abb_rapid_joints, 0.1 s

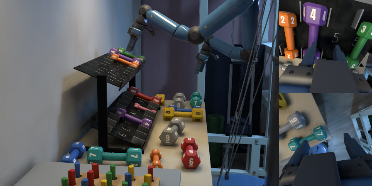R joints 38 -11 120 8 -94 -25, 364 -401 211, 29 -6 -96, -20 -98 0, 94. L joints -13 44 75 -6 -97 14, 727 97 399, 39 2 -92, 6 -100 0, 47. Torso joints 774. Base. Camera 230 2139 587, 21 -96 -21, -98 -21 0
T_ROB_R: MoveAbsJ [38.4,-11.1,120.3,7.8,-93.7,-25.2], vmax, fine, tool0;
T_ROB_R: g_MoveTo 94.0;
T_ROB_L: MoveAbsJ [-12.6,43.9,75.4,-6.1,-97.1,14.2], vmax, fine, tool0;
T_ROB_L: g_MoveTo 47.1;
Set_torso [773.7];
Set_base [0.0,0.0,0.0];

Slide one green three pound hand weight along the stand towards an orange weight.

T_ROB_R: MoveAbsJ [38.4,-11.1,120.4,7.8,-93.7,-25.2], vmax, fine, tool0;
T_ROB_L: MoveAbsJ [-18.0,42.6,77.9,-9.6,-95.1,18.6], vmax, fine, tool0;
T_ROB_L: g_MoveTo 52.7;
